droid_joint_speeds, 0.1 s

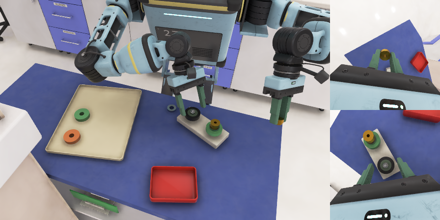R joints 97 11 -71 115 -127 95 54, 442 71 72, 39 32 -86, 64 -77 0, 66. L joints 122 66 -81 125 -106 89 102, 496 314 140, 47 7 -88, 63 -72 28, 27. Torso joints 410. Base. Camera 1022 109 697, -65 -15 -74, -21 98 -1

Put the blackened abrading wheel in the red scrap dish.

[-0.08, 0.03, -0.08, 0.00, -0.11, -0.08, 0.00, 0.40, 0.00, 0.00, 0.00, 0.00, 0.00, 0.00, 0.00, 0.81, 0.000, 0.000, 0.000, 0.00]
